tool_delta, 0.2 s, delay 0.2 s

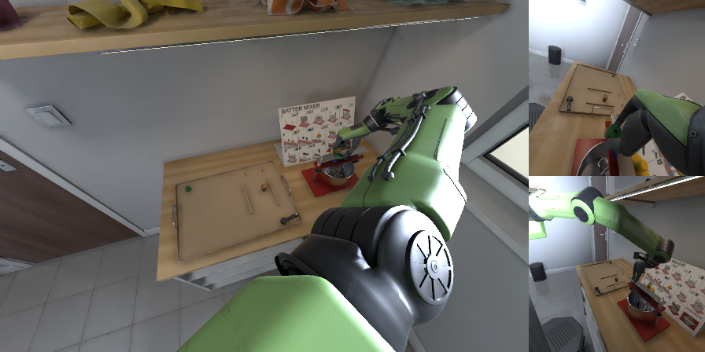R 310 520 506, -11 98 -18, -98 -9 15, 12, tips 15 28 124, 15 66 125, 7 45 63, -10 43 55. Base. Head -41 53. Camera 739, 0 80 61, 100 0 0

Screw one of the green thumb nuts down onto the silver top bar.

R458452467504488533488t501514496i502488497m500500500r500500500 B500500500 E500500
